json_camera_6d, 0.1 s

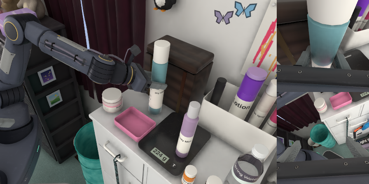R -325 25 486, 40 18 90, 56 72 -40, 110. L 75 -38 745, 83 13 55, 36 62 -70, 51. Camera 609, 2 -75 -66
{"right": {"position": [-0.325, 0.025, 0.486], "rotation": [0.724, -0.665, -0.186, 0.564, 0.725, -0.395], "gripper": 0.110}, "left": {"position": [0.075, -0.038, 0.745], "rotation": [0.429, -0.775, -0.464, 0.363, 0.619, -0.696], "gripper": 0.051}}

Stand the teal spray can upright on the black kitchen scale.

{"right": {"position": [-0.325, 0.025, 0.486], "rotation": [0.723, -0.665, -0.186, 0.565, 0.724, -0.396], "gripper": 0.110}, "left": {"position": [0.074, -0.054, 0.732], "rotation": [0.426, -0.776, -0.465, 0.363, 0.618, -0.698], "gripper": 0.041}}
